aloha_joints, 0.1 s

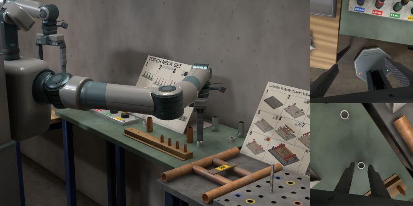R joints 116 88 -111 103 -88 95 -102, 453 -611 46, 0 0 -100, -89 -46 0, 36. L joints 134 34 -99 128 129 -82 87, 384 119 241, 0 0 -100, 0 -100 0, 128. Torso joints 604. Base. Camera -1234 -1517 757, 80 53 -29, 55 -83 -1
[2.347, 0.602, -1.734, 2.225, 2.253, -1.437, 1.524, 1.00, 2.018, 1.531, -1.931, 1.802, -1.540, 1.650, -1.775, 0.28, 0.604, 0.000, 0.000, 0.000]

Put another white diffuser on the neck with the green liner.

[2.347, 0.602, -1.734, 2.225, 2.254, -1.437, 1.524, 1.00, 2.012, 1.531, -1.935, 1.801, -1.542, 1.641, -1.775, 0.28, 0.604, 0.000, 0.000, 0.000]
